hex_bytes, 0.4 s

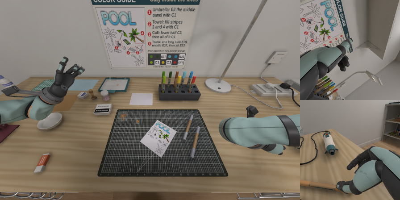R 427 370 169, 58 64 50, 65 0 -76, 19, tips 13 17 105, 13 62 105, 6 37 62. L -239 160 290, 86 -46 -23, -18 15 -97, 0, tips 55 -80 67, 19 -57 83, 5 -59 87. Base. Head 0 23. Camera 431, 0 69 72, 100 0 0

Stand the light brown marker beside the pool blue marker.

72C8128EE7DD7FF816C28800800800800800800800800800800800800800800800FFF800800800800800800800800800800800800800800
